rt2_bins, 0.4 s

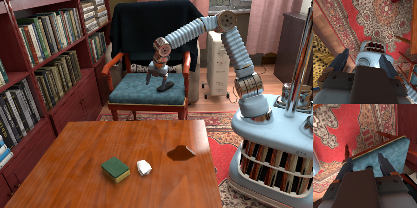R 290 -627 121, -4 -29 -96, 29 -92 27, 77. L 425 202 363, 0 0 -100, 0 -100 0, 94. Camera 1191 61 613, -70 -54 -47, -58 81 -7

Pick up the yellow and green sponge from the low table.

0 197 155 138 106 128 165 47 128 128 128 128 128 128 0
